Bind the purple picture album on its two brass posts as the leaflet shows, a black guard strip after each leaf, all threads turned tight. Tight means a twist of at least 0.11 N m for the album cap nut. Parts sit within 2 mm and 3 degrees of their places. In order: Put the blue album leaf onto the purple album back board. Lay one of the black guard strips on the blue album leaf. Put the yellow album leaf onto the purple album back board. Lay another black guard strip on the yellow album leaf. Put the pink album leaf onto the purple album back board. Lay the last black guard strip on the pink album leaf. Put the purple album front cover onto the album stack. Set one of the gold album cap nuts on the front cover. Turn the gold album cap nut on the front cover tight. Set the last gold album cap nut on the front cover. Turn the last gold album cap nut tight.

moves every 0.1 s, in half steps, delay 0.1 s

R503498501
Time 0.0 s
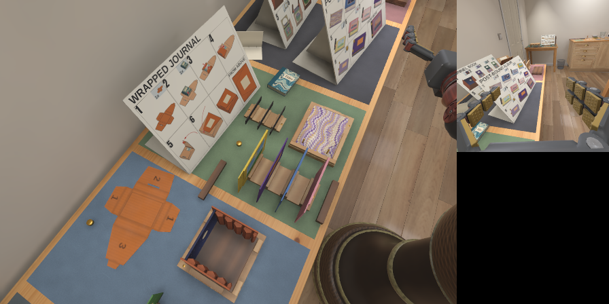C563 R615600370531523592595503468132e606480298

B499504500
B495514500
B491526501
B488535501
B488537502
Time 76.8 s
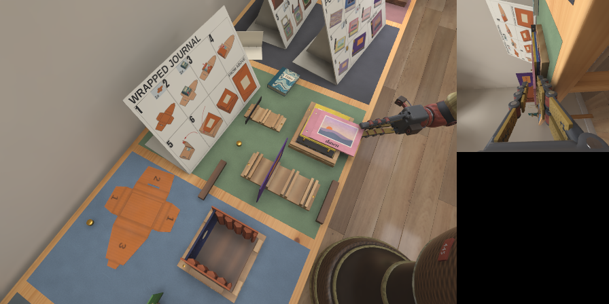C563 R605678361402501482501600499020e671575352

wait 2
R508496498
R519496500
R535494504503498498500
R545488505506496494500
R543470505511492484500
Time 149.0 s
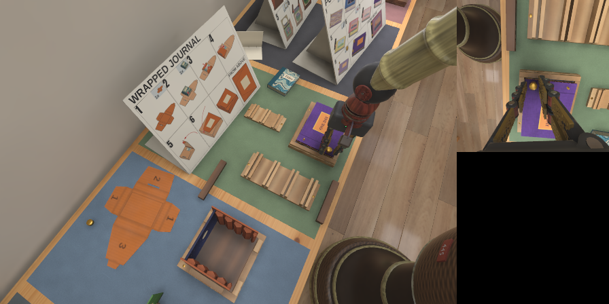C563 R572672341500600500404500527026e604510305

R502496499500374500500
R502498499500374500500
R502498499500374500500
R502496499500374500500
R502496499500374500500
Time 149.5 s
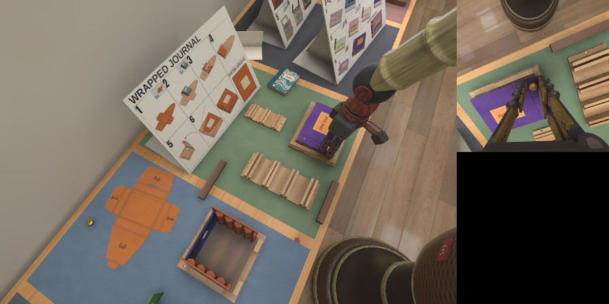C563 R572672341500600500432500427026e604510304

R502496499500374500500
R502498499500374500500
R502496499500374500500
R502496499500382500482
R502496499500418500500
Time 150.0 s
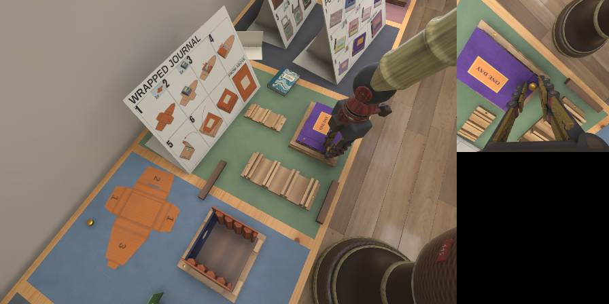C563 R572672341500600500534500406026e604510304

R501498497500460500500
R501498497500488500500
hold
hold
hold
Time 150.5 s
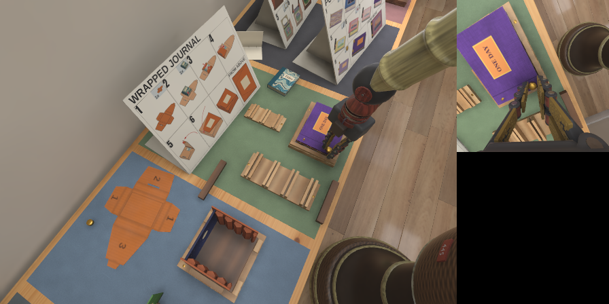C563 R572672341500600500558500419016e604509304

hold
hold
hold
R502496499500548500500
R502496499500598500500
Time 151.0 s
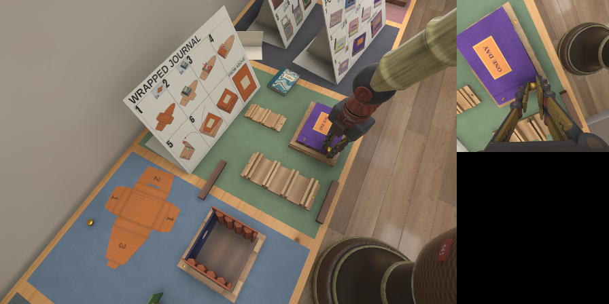C563 R572672341500600500557500418015e604509304

R502496499500624500500
R502496499500626500500
R502496499500626500500
R502496499500626500500
R502496499500626500500
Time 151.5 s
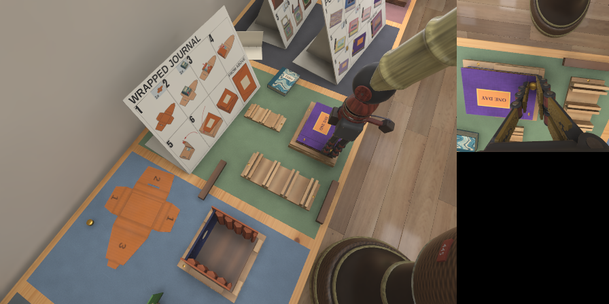C563 R572672341500600500456500410015e604510304

R502496499500628500500
R502496499500628500500
R502496499500622500500
R502496499500594500500
R502496499500564500500
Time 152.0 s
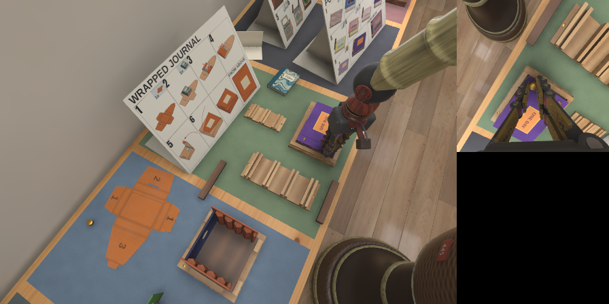C563 R572672341500600500400500496015e604510304

R502496499500492500500
hold
hold
hold
hold
R502496499500514500500
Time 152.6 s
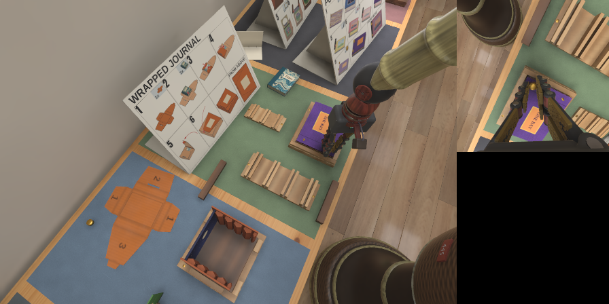C563 R572672341500600500400500499015e604510304

R502496499500530500500
R502496499500538500500
R502496499500540500500
R502496499500540500500
R502496499500538500500
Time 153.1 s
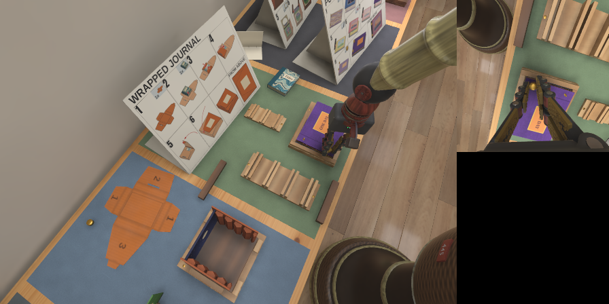C563 R572672341500600500402500521015e604510304

R503496498500528500500
R503496498500516500517
hold
hold
hold
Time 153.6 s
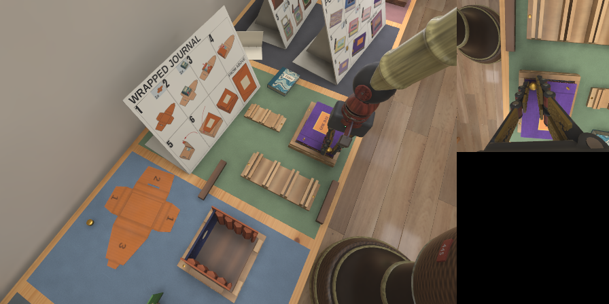C563 R572672341500600499408500539015e604510304

hold
hold
hold
hold
hold
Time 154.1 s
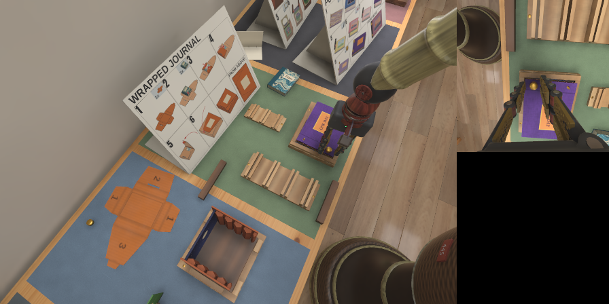C563 R572672341500600499408500540032e604510304

hold
R502488499
R500478500500498500508
R492460498501490502500
R482452494503478501500
R459454490507454503500
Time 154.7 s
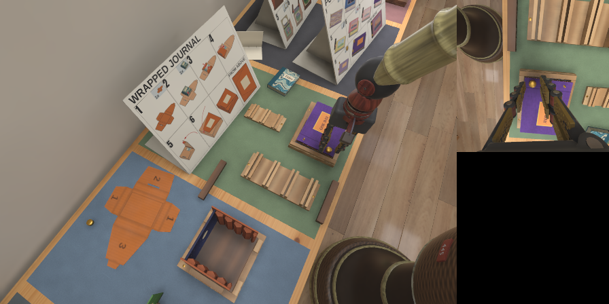C563 R571667341499600500406499535032e605507303

R435464485509432506500
R417472482515418510500
R410476482521414511500
R411480481523412512500
R411480481526412512500
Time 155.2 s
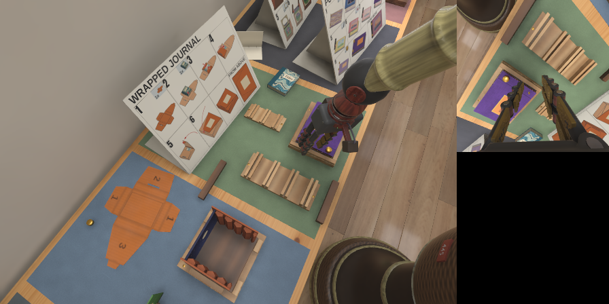C563 R553660337491599510404493473040e602502294

R411480481527410510500
R411482481526410505500
R409486480524410497500
R409488480521410492500
R406490480519408489500
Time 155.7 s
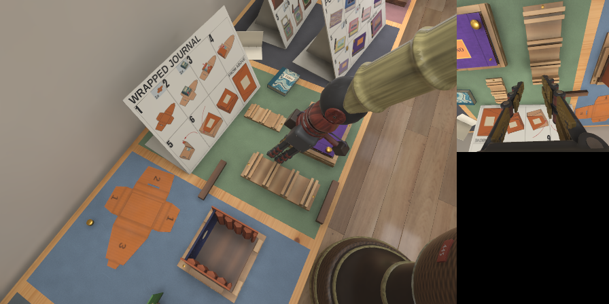C563 R530656332476596517452504412040e596503287

R409492480516408488500
R409494480516410488500
R410496479518410487500
R410498479518412487500
R413500480516420488500
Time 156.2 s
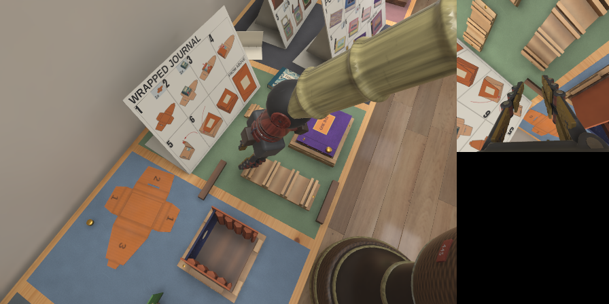C563 R506656327476596513530520407040e585509284

R425500484512438493500
R438502486509460495500
R457498491504480500500
R473496493
hold
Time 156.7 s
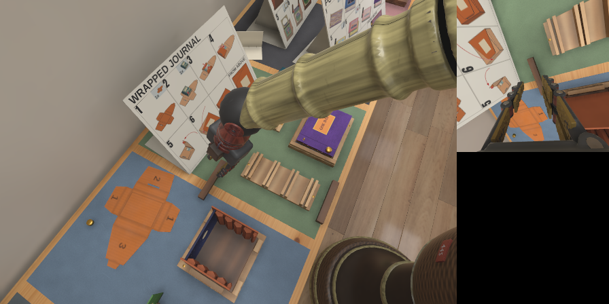C563 R489657323478597511565523428040e575517282

hold
hold
hold
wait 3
R504496502
hold
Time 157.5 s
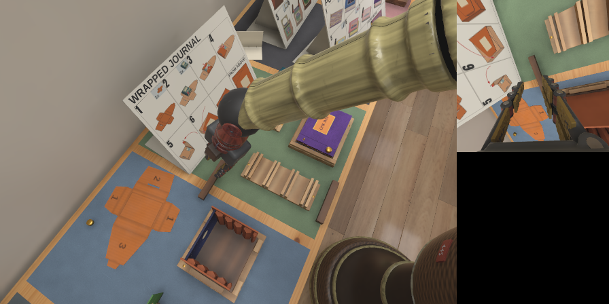C563 R488657323477597511565524428040e575518281

hold
hold
hold
B502505500
B506514500
B511525500
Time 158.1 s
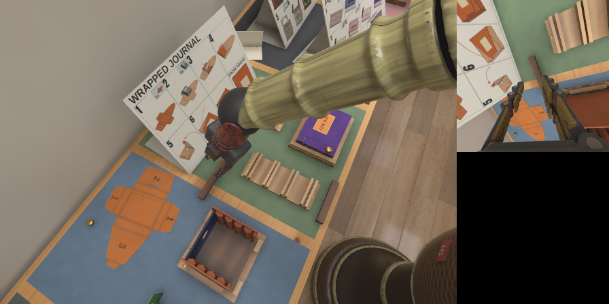C563 R488656323477597511565524428040e574518281

B516536499
B520545499
B523553499
B525558500
B527563499
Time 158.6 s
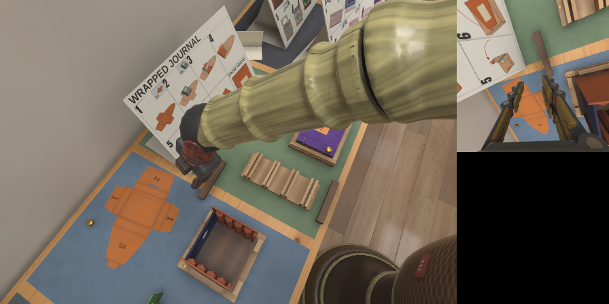C563 R470657314477597511565524427040e556518272

B529565499
B529566499
B528564499
B527561499
B525556500
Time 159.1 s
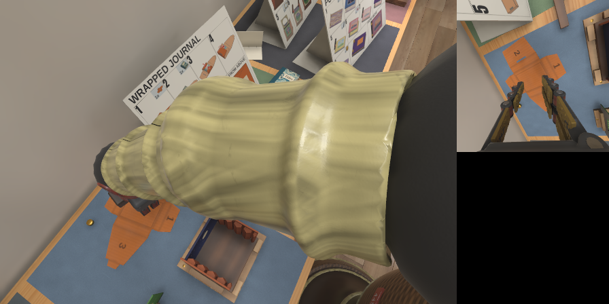C563 R439657297477597512564524427040e526518255

B521550500
B517541499
B514532499
B510521500
B505511500
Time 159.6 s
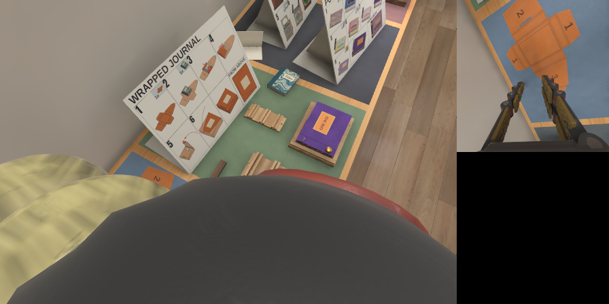C563 R417657285477597512564524427040e504518243

hold
hold
hold
hold
hold
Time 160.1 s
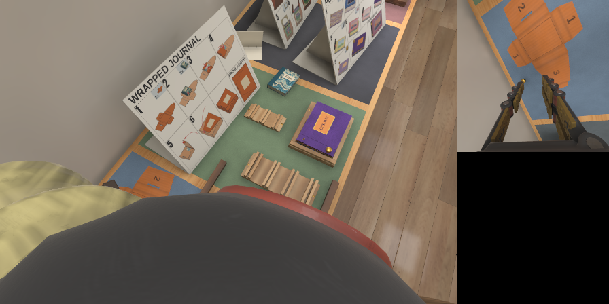C563 R415656284477597512564524427040e501518242

hold
hold
hold
R501498502
R497502502499500498500
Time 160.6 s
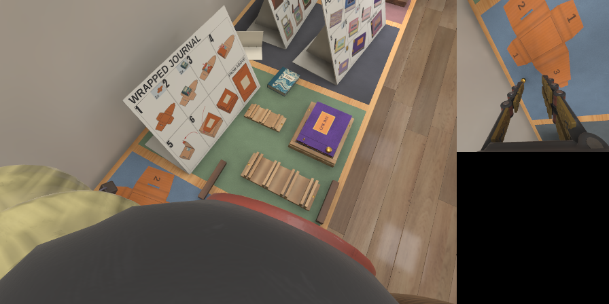C563 R415657284477597512564524427040e501518241

R488508503496500493500
R480514505493500485500
R467522511489500479500
R462530514486500473500
R452536518487500475500
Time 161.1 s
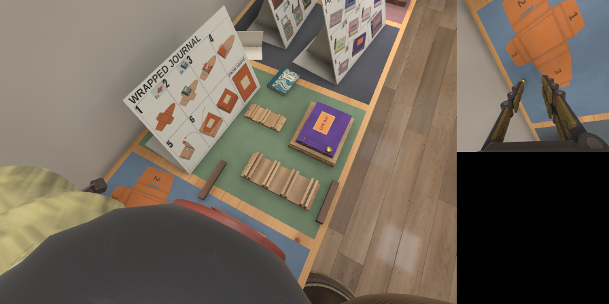C563 R410660285486599507566514426040e495527244

R448538518490500483500
R453538515495500491500
R464534510
R480524505
R492514502
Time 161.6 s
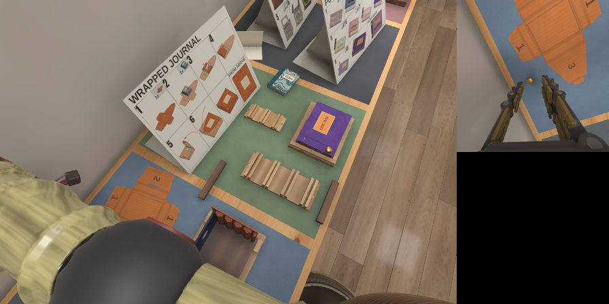C563 R398670289501600499567499426040e484556248

R498504501
hold
hold
hold
hold
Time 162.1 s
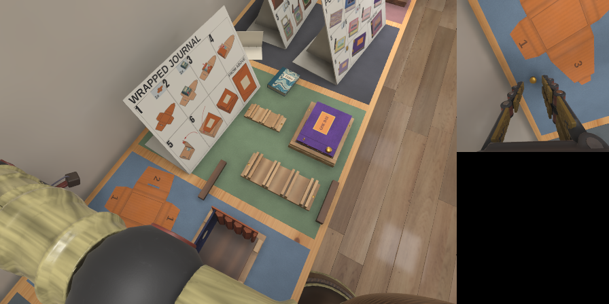C563 R396673289500600500567500426040e484560248

R504504500500500500490
R506516501
R507528500
R507532500
R506522499
R506512499
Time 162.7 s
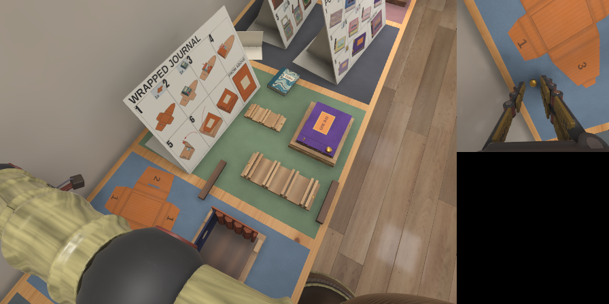C563 R396678290501600500567499426030e483565249

R504502500
R504500500501500502482
hold
R505498497
Re501542502
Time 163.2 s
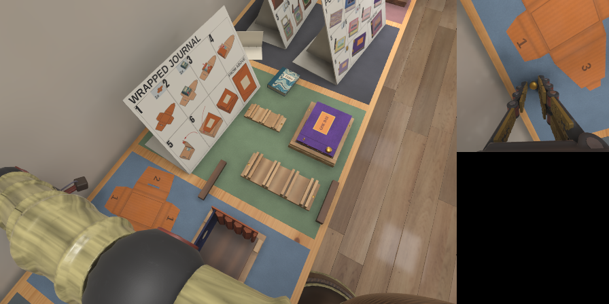C563 R396681290500600500567500426020e483566249

hold
hold
R504496500500500500496
hold
hold
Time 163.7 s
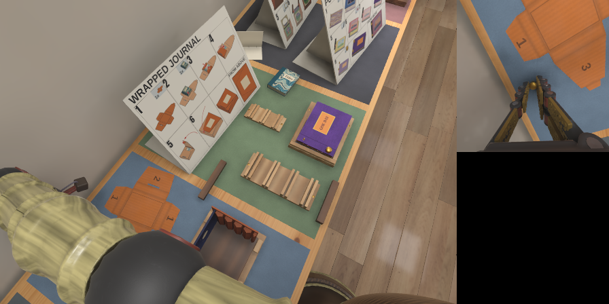C563 R396681289500600500567500426016e484567248

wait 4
R504488500
R507476500
R519456505500498500500
R539442509501494502500
R566444520500490504500
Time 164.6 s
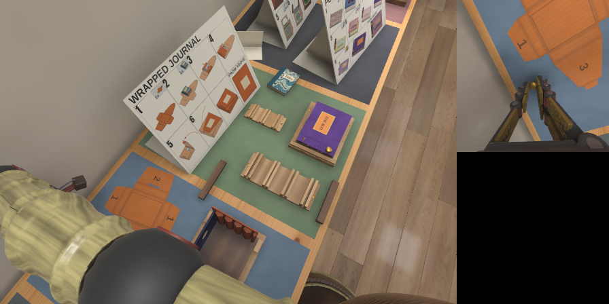C563 R397678290500600500567500426016e484563248

R588454528503488505500
R605468537504486507500
R614472540508484509500
R625476543512482512500
R632478546516482514500
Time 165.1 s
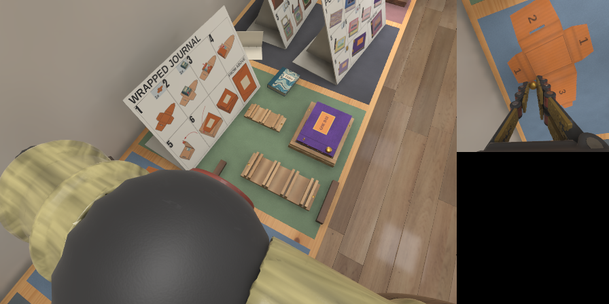C563 R418668297493600504575507434016e497535252

R635478548518482515500
R638484549520482513500
R639486551521482511500
R639490551520482506500
R637490552519484500500
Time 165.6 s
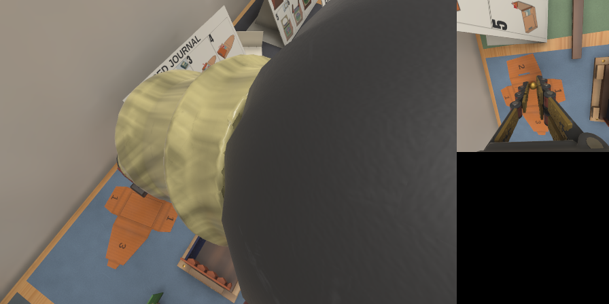C563 R452664310479596517582527450016e518515256

R636492550515484493500
R637494552510484489500
R639496551503482486500
R639498551498482482500
R639498551494482478500
